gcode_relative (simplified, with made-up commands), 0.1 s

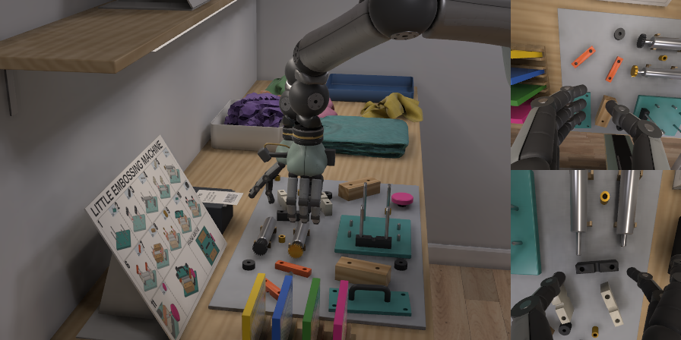R 587 -67 68, -3 17 -98, 99 13 -1, 93, tips 0 -56 145, 23 102 129, 0 55 146, -23 103 129. L 514 250 178, 0 1 -100, 2 -100 -1, 28, tips 0 24 145, 23 -22 147, 0 -22 147, -23 -22 147. Base. Camera 337 1568 765, 19 -92 -35, -98 -21 -1

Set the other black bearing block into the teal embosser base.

T1 G91 G1 X0.0 Y0.0 Z0.0 A0.0 B0.0 C0.0 S94.6
T2 G91 G1 X0.1 Y-0.5 Z0.0 A0.0 B0.0 C0.0 S27.8
